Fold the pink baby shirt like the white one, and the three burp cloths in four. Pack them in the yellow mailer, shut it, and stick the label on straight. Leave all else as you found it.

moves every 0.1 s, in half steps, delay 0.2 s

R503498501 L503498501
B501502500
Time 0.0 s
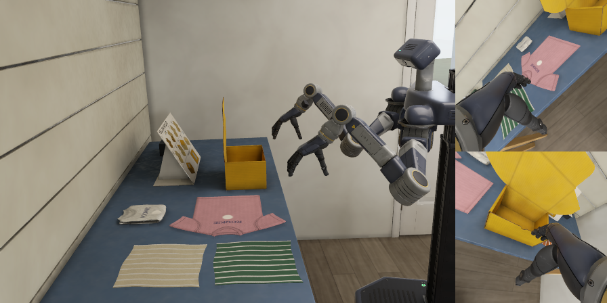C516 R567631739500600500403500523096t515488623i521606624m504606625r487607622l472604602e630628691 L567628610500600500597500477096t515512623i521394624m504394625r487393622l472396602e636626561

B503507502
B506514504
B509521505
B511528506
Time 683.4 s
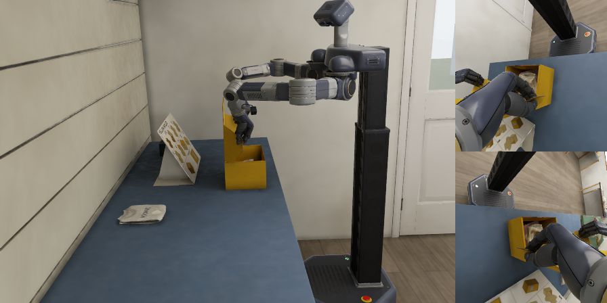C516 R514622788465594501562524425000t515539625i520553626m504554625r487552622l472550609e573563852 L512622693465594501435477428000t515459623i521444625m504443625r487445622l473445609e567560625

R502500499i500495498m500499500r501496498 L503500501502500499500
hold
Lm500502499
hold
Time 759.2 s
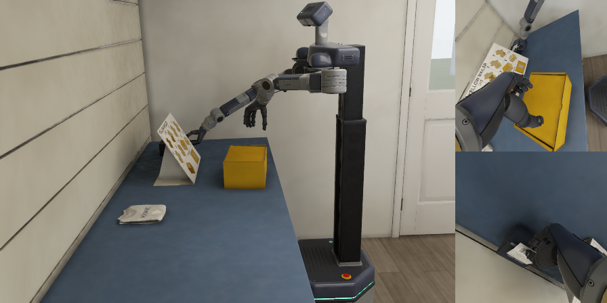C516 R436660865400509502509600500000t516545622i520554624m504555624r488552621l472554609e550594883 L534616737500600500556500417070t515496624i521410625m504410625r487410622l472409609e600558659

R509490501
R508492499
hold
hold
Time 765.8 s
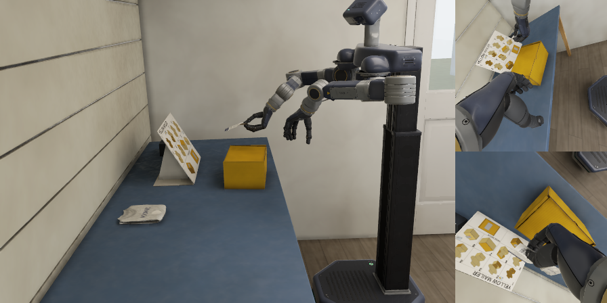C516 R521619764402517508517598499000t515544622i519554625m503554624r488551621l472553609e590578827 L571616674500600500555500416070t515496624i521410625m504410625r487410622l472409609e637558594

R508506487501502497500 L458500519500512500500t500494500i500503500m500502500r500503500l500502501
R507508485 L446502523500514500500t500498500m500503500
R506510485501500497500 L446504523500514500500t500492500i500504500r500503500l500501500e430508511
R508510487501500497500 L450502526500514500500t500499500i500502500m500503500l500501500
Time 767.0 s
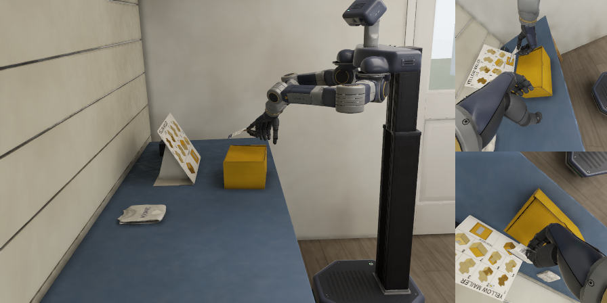C516 R525624755403523511523597501000t515544622i519554625m503554624r488551621l472553609e583581819 L540618688501600500529500404054t515487624i521418625m504417625r487417622l473416610e598566606

R509508484501500497500 L457508534499514503500t500499500m500503500r500503500l500502500e447510544
R509508484501502497500 L457510536498514501500t500494500i500503500e449510547
R508508487501502497500 L457510536500514500500t500501500m500503500r500502500l500502500e453512548
R508508487501500497500 L460510537501514502500t500497500i500502500m500501500e452510552
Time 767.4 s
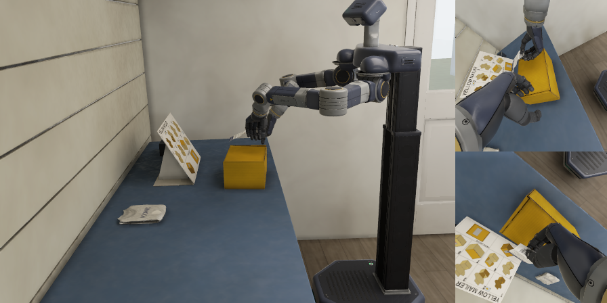C516 R526626751404525512525597502000t515544622i519554625m503554624r488551621l472553609e581581815 L530620696501600500518500402047t515483624i521421625m504420626r487420622l473418610e586569616

R507508485501500497500 L461510539501514502500t500501500m500503500r500502500l500502500
R509508484501502497500 L461508541501514502500t500496500i500502500m500501500r500502500l500502500
R509506484501502497500 L463510540500514500500t500499500i500502500m500503500r500503500
R509508484501500497500 L466512541500514500500t500494499i500504499l500502500
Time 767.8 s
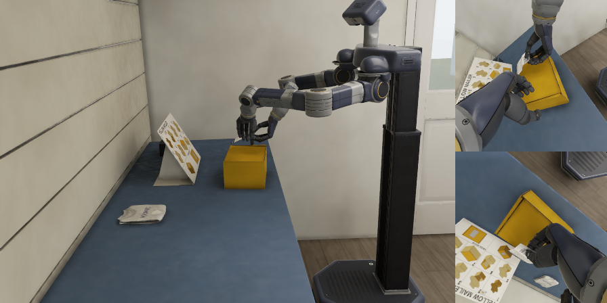C516 R527629748405527513527596502000t515544622i519554625m503554624r488551621l472553609e579583811 L521623704500600500507500400043t515482624i521423626m504423625r487422622l473420610e577571627

R507508485501502497500 L466514543501514502500t500499500i500502500m500503500r500503500
R508508487501502496500 L466514543501514502500t500495499i500503499l500503500
R508508487501500496500 L469512545498514501500t500501501i500501501m500503500r500503500l500502500
R509508484501500497500 L469514546498514501500t500494499i500503499m500502499l500503500e474502589
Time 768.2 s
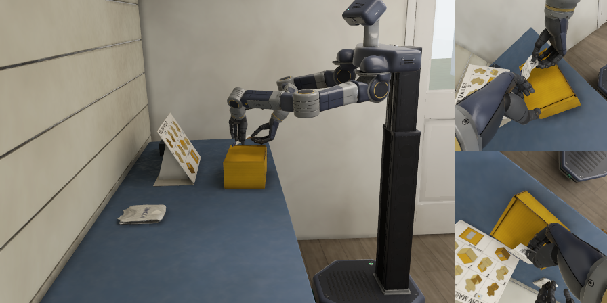C516 R529631745405529514530595503000t515544622i519554625m503554624r488551621l472553609e577584807 L512626714501600500496500400036t515478624i521427625m504426625r487425622l473423610e570574642

R508508487501502497500 L473514543501514502500t500502501i500500501m500501500e479498587
R506504492 L486508526501508502500t500502500
hold
hold
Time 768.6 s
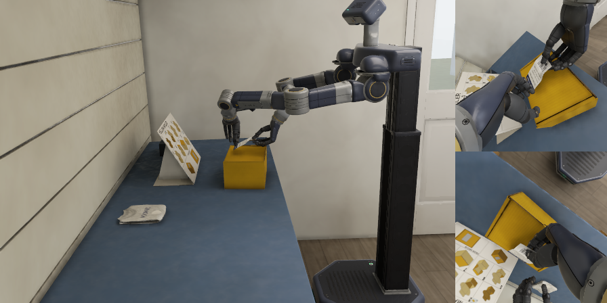C516 R530632742406531515532595503000t515544622i519554625m503554624r488551621l472553609e576584805 L507629722501600500487500401033t515476624i521428625m504428625r487427622l472425610e566574656

L503498497
hold
hold
hold
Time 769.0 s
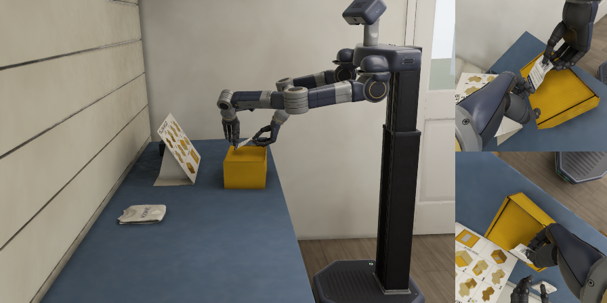C516 R530632742406531515532595503000t515544622i519554625m503554624r488551621l472553609e575584804 L507629722500600500487500401036t515479624i521428626m504427625r487427622l472425610e566574657

L504498499
hold
hold
hold
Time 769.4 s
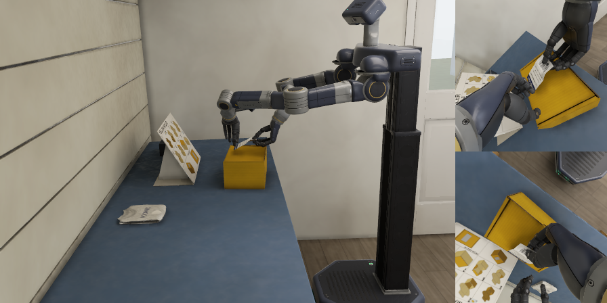C516 R530632742406531515532595503000t515544622i519554625m503554624r488551621l472553609e576584804 L507629722500600500487500401036t515479624i521428626m504427625r487427622l472425610e566574657

R500506500 L505502515
R500514500 L505504532
R500516500 L507508538
R498516501 L506508536
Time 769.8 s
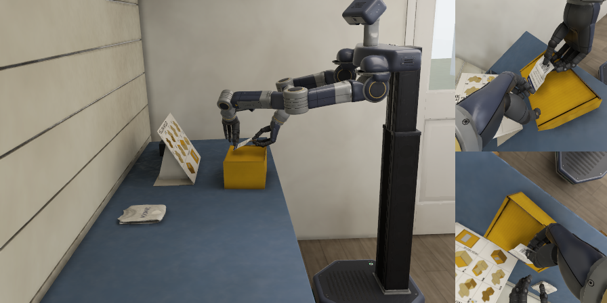C516 R530633742406531515532595503000t515544622i519554625m503554624r488551621l472553609e576585804 L507629724500600500487500401036t515479624i521428626m504427625r487427622l472425610e565574658

R497516499 L506510536
R500514500 L505512534
R504512499 L505514534
R506510498 L505516532
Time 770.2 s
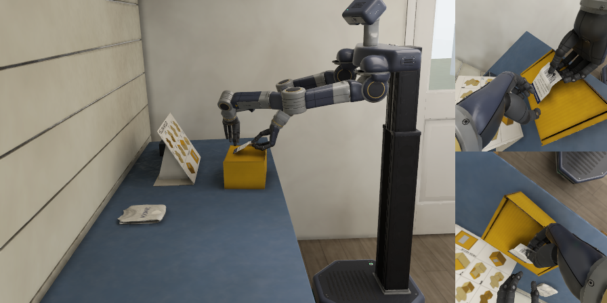C516 R529638742406531515532595503000t515544622i519554625m503554624r488551621l472553609e576587804 L507632733500600500487500401036t515479624i521428626m504427625r487427622l472425610e565576666

R508508497 L506520530
R506508500 L505522528
R506508500 L505524526
R506508500 L505526521
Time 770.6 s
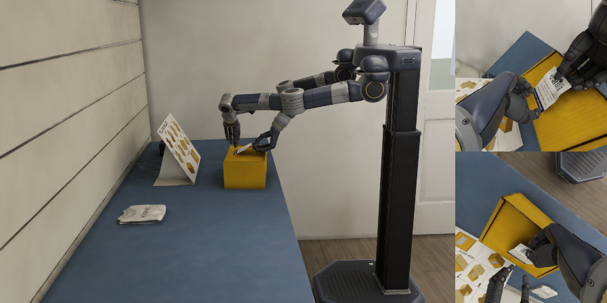C516 R530640742406531515532595503000t515544622i519554625m503554624r488551621l472553609e576588803 L508637740500600500487500401036t515479624i521428626m504427625r487427622l472425610e565578674

R506504498 L506526511
L505522502
L503520497
L503518497
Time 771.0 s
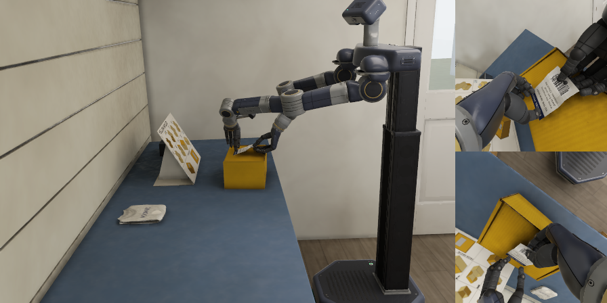C516 R530641742406531515532595503000t515544622i519554624m503553624r488551621l472553609e576588803 L508643743500600500487500401036t515479624i521428626m504427625r487427622l472425610e566581679

L506514498
L506508498i500500499
L505510496
Rt499518492i500485494m501493496 L505512496
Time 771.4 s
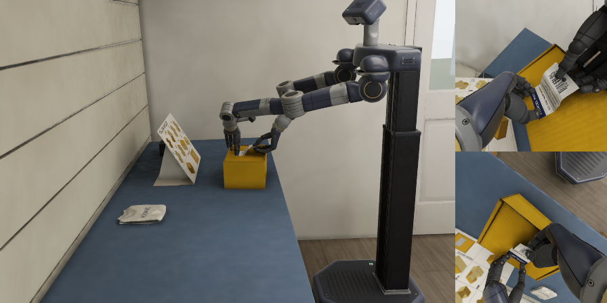C516 R530641742406531515532595503000t515544622i519554625m503553624r488551621l472553609e576588803 L508645743500600500487500401036t515479624i521428626m504428625r487427622l472425610e567582680

L505512496
hold
Rt500519491i501484493r500499500 Lt500494500i500502500m500501500
Lt501488498i500505499m500503499
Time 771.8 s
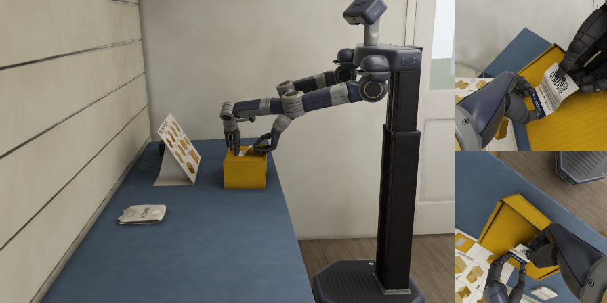C516 R530641742406531515532595503000t514543623i518553625m503553624r488551621l472553609e576589803 L508645743500600500487500401036t515479624i521428625m504428625r487427622l472425610e567582681

Rt500515494i501488495m501495497 Lt501484497i500507499m500504499
Rt500505498i500496498m500498499 Lt501487497
Rt499499500i499501500m500501500r500502500l500501500 Lt500493499i500501500m500500501
Rt499498500i499502500m499502500r500503500l500503500 Lt499503501i500497501m500497501
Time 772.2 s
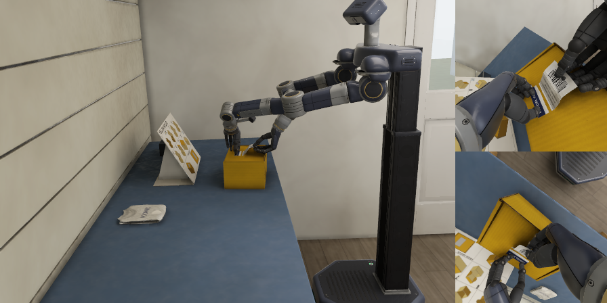C516 R530641741406531515532595503000t515543623i520553625m504553624r488550621l472553609e576589803 L508646743500600500487500401019t516468622i521434624m504432623r487427622l472425610e567582681

R502500499t499497500i499504500m500504500r500505500l500504500 L505508496t499513503i500491502m500493502
Rt500496500i499505500m500505500r500505500l500505500 Lt499515503i501490503m499492503
Rt500493501i500508501m500509501r500509500l500507500 Lt499516503i501489503m499493503
Rt500493501i501509501m500510502l500507500 Lt499514502i501491501m499495502
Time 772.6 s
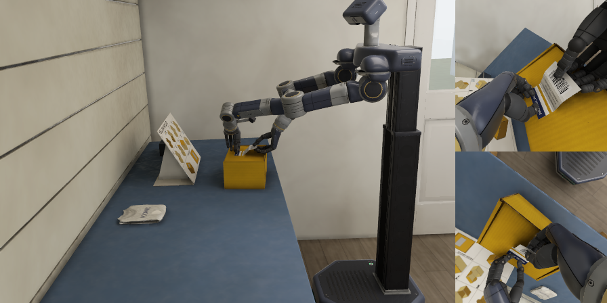C516 R530641742406531515532595503001t514539623i519556624m504555623r488555621l472557609e576588803 L508646743500600501487501401026t516471623i521431625m504429624r487427622l472425610e567582681

Ri502508501m500510502l500506500 Lt499512501m500495502
R500502500t501497500i502501500m500510502r500503500 L502500499500500500500i500494500
Rt501498500r499503500 Li500499500
Rm500509502 Lt499503500i499504500m500496501
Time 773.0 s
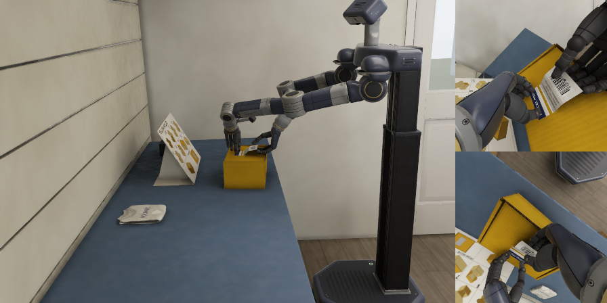C516 R530640742406531515532595503015t514533624i520565625m504561624r488562621l472564609e576588804 L508645744500600500487500401043t515483625i522423626m504428626r487427622l472425610e567582681

Ri500499500 Lt500495500i500505500
Rr500501501 Lt500493499
R504502501t500499500m500509501r500502501l501501500 Lt501493499
R506500500 Lt501494499
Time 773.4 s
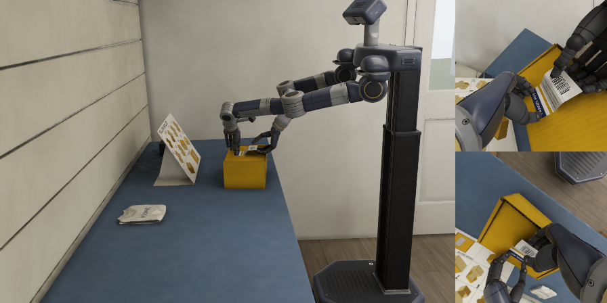C516 R530640741406532515532595503016t515532624i521564625m504563625r487563621l472564609e576588804 L508645743500600501487501401041t515483625i521427626m504426626r487427622l472425610e567582681

R510496499503500501500r500501500l500501500 Lt500498500m499498500
R512494498r500499500
R514492497m500504501 Lm499499500
R524490496501500502500i501500500m500501500
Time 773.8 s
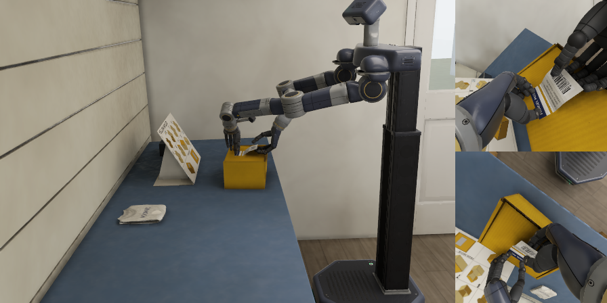C516 R531639742406531515532595504020t515531624i521563625m504570626r487565622l472566609e576588803 L508645744500600501487501401037t515478624i521427626m504426625r487427622l472425610e567582681

R532490495m500498500 Li499500499m500502500
R536490494m500494500 Lm501502500
R534492495m500493499 Lm501503500
R532492495i499500500
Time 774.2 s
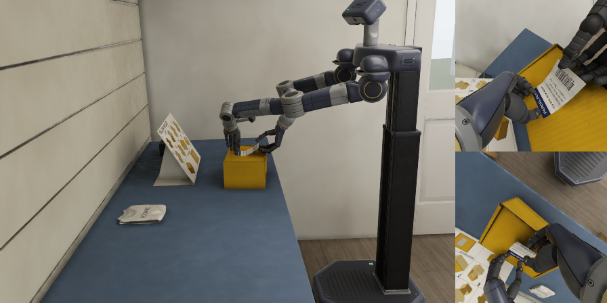C516 R537637741406531515532595504020t515531624i522563625m504569626r487564622l472566609e576588803 L508645744500600501487501401036t515478624i521428625m503426626r487427622l472425610e567582681

R528492497 Li500500501
R516496499
Lt500501500
hold
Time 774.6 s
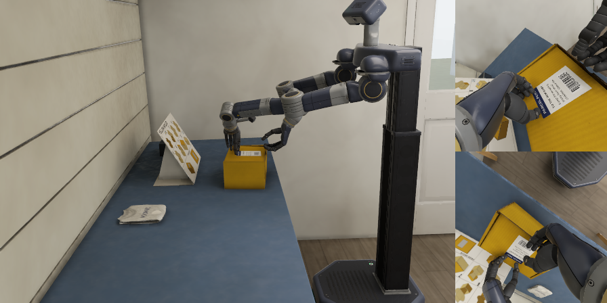C516 R542636740406531515532595504017t515531624i521563625m504564625r487564622l472566609e576588802 L508645744500600500487500401035t515478624i521427626m504428625r487427622l472425610e567582681

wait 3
R501498497 Li501500499m500500499
hold
R501500497
Lt500502501m500500501
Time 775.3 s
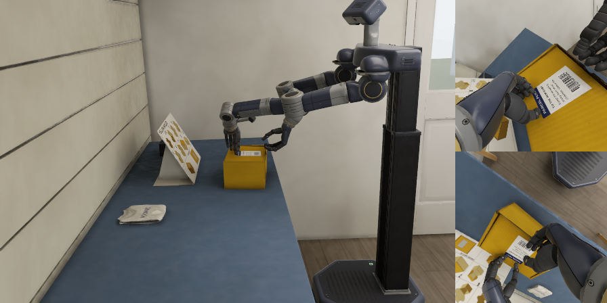C516 R542636740406531515532595504017t515531624i521563625m504564625r487564622l472566609e576588802 L508645744500600500487500401035t515478624i521428625m504428625r487427622l472425610e567582681

Li499500501
hold
L508490497
L511474496
L518470498500498500500
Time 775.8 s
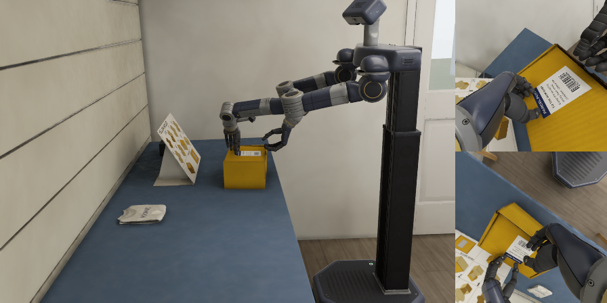C516 R542636740406531515532595504017t515531624i521563625m504564625r487564622l472566609e576588802 L508645744500600500487500401036t515479625i521428626m504428626r487427622l472425610e567582680

L528482497500496500500t500499500
R504498499 L535492496500496500500
L537498496502496499500
L537500496502494499500
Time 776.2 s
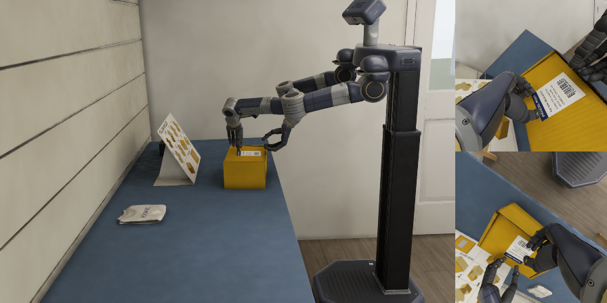C516 R542636740406531515532595504017t515531624i521563625m504564625r487564622l472566609e576588802 L513641743500600500489500401036t515479625i521428626m504428626r487427622l472425610e566582669

L535500496500494500500e505502460
L535502496500496500500e502498470
L535504496500496500500e505502471
L525504498e504502482
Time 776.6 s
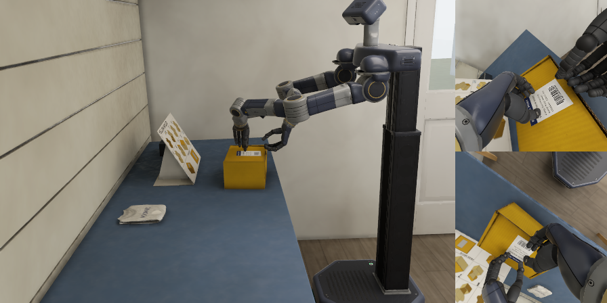C516 R542636740406531515532595504017t515531624i521563625m504564625r487564622l472566609e576588802 L520641742500600500493500400036t515479625i521428626m504428626r487427622l472425610e566582660

hold
hold
L503498501
hold
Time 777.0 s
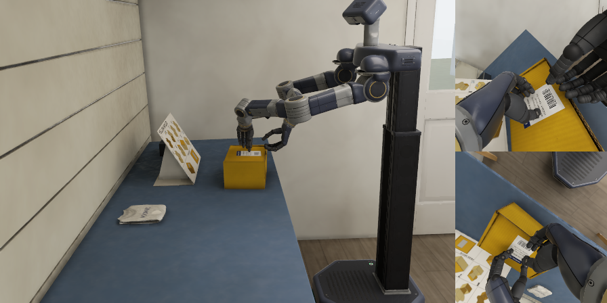C516 R542636740406531515532595504017t515531624i521563625m504564625r487564622l472566609e576588802 L523642742500600500494500400036t515479625i521428626m504428626r487427622l472425610e567582657

L504500499
L503510497
L501518497
L502514499
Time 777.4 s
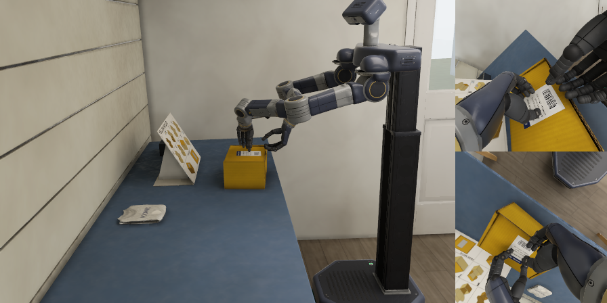C516 R542636740406531515532595504017t515531624i521563625m504564625r487564622l472566609e576588802 L523643742500600500494500400036t515479625i521428626m504428626r487427622l472425610e567583657

L503506501
L502504499
hold
L502500499
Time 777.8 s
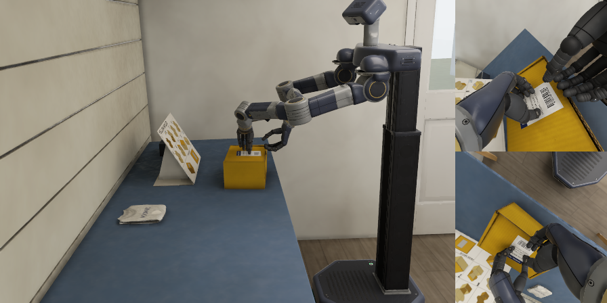C516 R542636740406531515532595504017t515531624i521563625m504564625r487564622l472566609e576588802 L523645742500600500494500400036t515479625i521428626m504428626r487427622l472425610e567584657

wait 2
L502500499
hold
L500500500
L497500499500502500500m500499500
L497500499500504500500
L497500499498504501500
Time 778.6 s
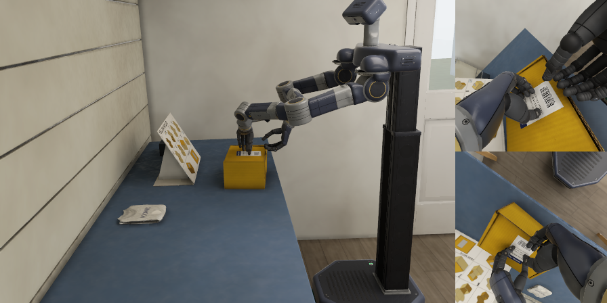C516 R542636740406531515532595504017t515531624i521563625m504564625r487564622l472566609e576588802 L522646742500600501494501400036t515479625i521428626m504428626r487427622l472425610e567585658

L496500499498504501500t500500499
L496500499500504500500
L495500498500504500500m499499500
L496500499500504500500
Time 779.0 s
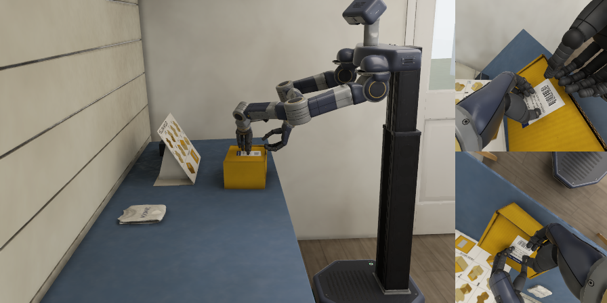C516 R542636740406531515532595504017t515531624i521563625m504564625r487564622l472566609e576588802 L521646742500600500491500400036t515479625i521428626m504428625r487427622l472425610e567585660

L496498499500504500500
L497498499500504500500
L497498499
hold
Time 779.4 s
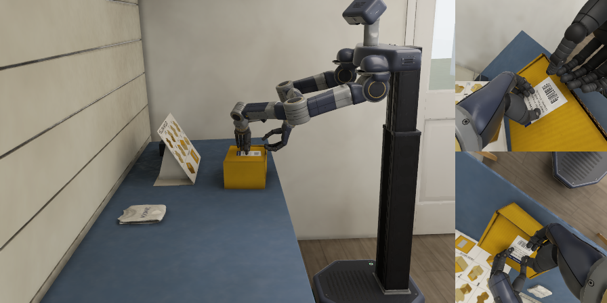C516 R542636740406531515532595504017t515531624i521563625m504564625r487564622l472566609e576588802 L520646742500600500488500401036t515479624i521428626m503427625r487427622l472425610e567585662

Lm501500500
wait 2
L504500499
L504502499
L502502499500502500500
L502502499500504500500
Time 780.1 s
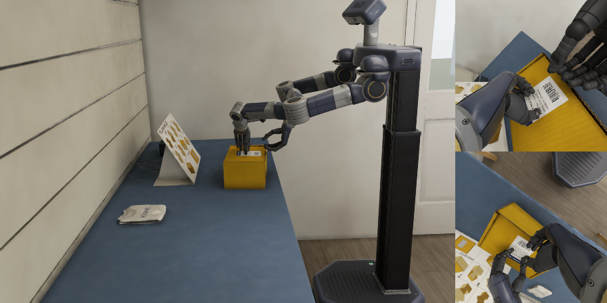C516 R542636740406531515532595504017t515531624i521563625m504564625r487564622l472566609e576588802 L519646742500600500487500401036t515479624i521428626m504427625r487427622l472425610e567585662

L502502499500506500500
L504502499500506500500i501500499
L504502499498506501500
L504502499498506501500m499500501
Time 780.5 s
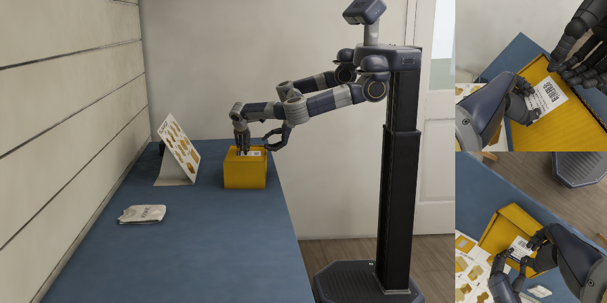C516 R542636740406531515532595504017t515531624i521563625m504564625r487564622l472566609e576588802 L519646742500600501484501401036t515479624i521428626m504428625r487427622l472425610e567585664

L504502499500506500500
L504502499499504498500t500500501
Li499500501
L502502499500502500500
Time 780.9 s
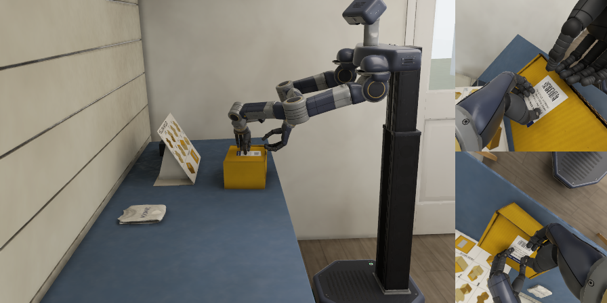C516 R542636740406531515532595504017t515531624i521563625m504564625r487564622l472566609e576588802 L519646742500600500480500402035t515479624i522428625m504428625r487427622l472425610e567585665

hold
Lt499500500
R503498501t500496500i500503500m500503500r500503500l500503500 Lt499500499m501499500
R511488509499504498500e496482508 L501494502m501498500
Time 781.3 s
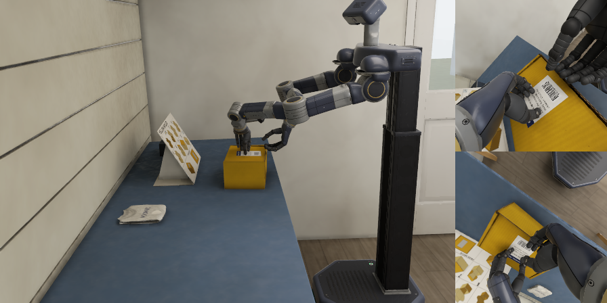C516 R542636740406531515532595504017t515531624i521563625m504564625r487564622l472566609e576588802 L519646742500600500479500402035t516478625i521428626m503428625r487427622l472425610e567585666

R521480518498508494500t500495500i500504500m500504500r500505500l500505500e494466515 L497486503500498500500
R524476526496508493500t500496500i500504500m500503500r500504500l500504500e502470525 L488484502500492500500m500499500
R522476528496510493500t500496500i500504500m500504500r500504500l500504500 L479488501500484500500m500501500
R519478531496510493500t500495500i500505500m500505500r500504499l500504500 L475496502500480500500
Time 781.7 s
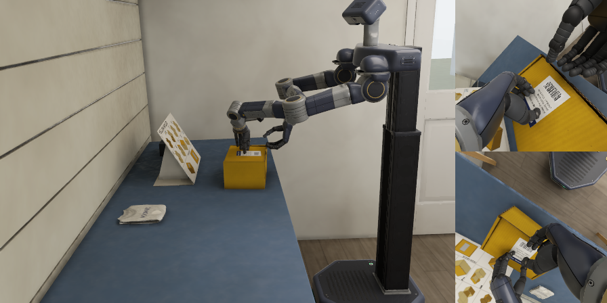C516 R545633743408534519535594501027t515526624i521568625m504568625r487569622l472570609e575583804 L517644742500600500482500402036t515478624i521428626m504427625r487427622l472425610e566584667

R515480531496510493500r500504499l500504500 L477504500500480500500
R514482533496510493500t500495500i500505500m500505500r500505500l500505500 L487508498500488500500
R514482533496510493500r500504500l500504500 L497510499
R512482534496508493500t500494500i500505500m500505500r500505500l500505500 L504510501
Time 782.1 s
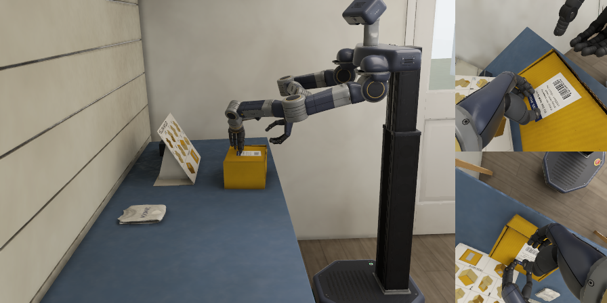C516 R549629751412540524540592494037t515521624i521573625m504573625r487574621l472575609e579582811 L512644743501600500494500400036t515478624i521428626m504428625r487427622l472425610e566584668

R510482535496508493500t500496500 L504508499
R510482535496510493500t500494500i500506500m500506500r500506500l501505500
R510484537497510492500t500497500i500503500m500503500r500503500
R506486536497510492500t500494500i500506500m500506500r500506500l500506500 Lm500499500
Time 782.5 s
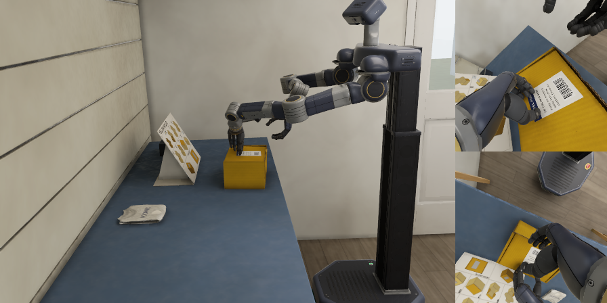C516 R551625759416546528544589488048t515515624i521578625m504579625r487579621l472581609e584581819 L512645743500600501494501400035t515478624i521428626m504429625r487427622l472425610e566585668

R506486536496510493500t500497500i500503500m500503500r500503500l500503500e524482534 Li501500499
R506486536496510493500t500493500i500506500m500506500r500506500l500503500 L509494497m499498501e498490494
R506484536496510493500t501497500i500503500m500503500r500503500l500502500 L518486496498500501500t500500501
R506484536496510493500t501493500i500506500m500506500r500506500l500504500 L535484496
